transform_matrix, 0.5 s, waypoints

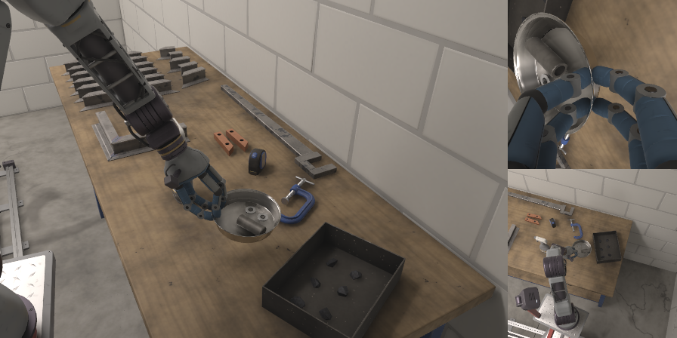R 677 157 1040, 42 -31 -85, -78 35 -51, 0, tips 17 -6 146, 18 6 146, -18 6 146, -18 -7 146. Base. Camera 504 -559 1623, 29 78 -55, 94 -34 0
matrix: -0.461 -0.784 0.416 0.677 -0.882 0.353 -0.311 0.157 0.097 -0.511 -0.854 1.040; gripper: 0.000; thumb: 0.017 -0.006 0.146; index: 0.018 0.006 0.146; middle: -0.018 0.006 0.146; ring: -0.018 -0.007 0.146
base: 0.000 0.000 0.000

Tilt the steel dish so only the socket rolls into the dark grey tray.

matrix: -0.278 -0.829 0.485 0.744 -0.956 0.189 -0.226 0.081 0.096 -0.527 -0.845 1.044; thumb: 0.018 0.024 0.127; index: 0.018 -0.035 0.115; middle: -0.018 -0.031 0.119; ring: -0.018 0.033 0.114
